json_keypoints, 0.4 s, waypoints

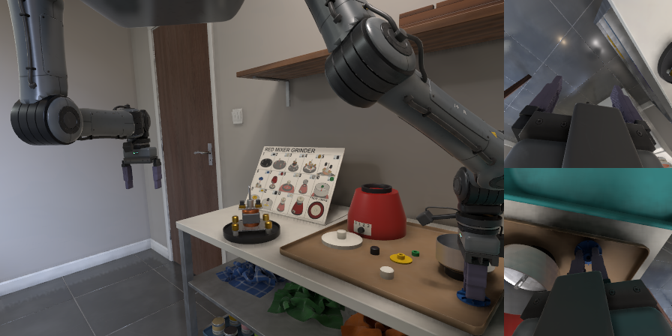R 0 -572 28, 0 0 -100, -91 42 0, 17. L 381 234 189, 0 0 -100, -15 -99 0, 94. Base. Camera -559 -178 365, 99 5 -14, 5 -100 -5
{"right": {"points": [-0.2, -571.6, 147.6, 16.6, -579.8, 27.7, -16.7, -564.3, 27.6]}, "left": {"points": [381.2, 233.8, 308.6, 372.2, 177.4, 188.7, 389.7, 290.0, 188.6]}, "base": [0.0, 0.0, 0.000]}

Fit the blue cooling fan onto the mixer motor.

{"right": {"points": [81.0, -479.2, 209.4, 96.0, -485.6, 89.4, 65.9, -473.7, 89.4]}, "left": {"points": [381.2, 233.8, 308.8, 372.2, 177.3, 188.9, 389.7, 290.0, 188.7]}}
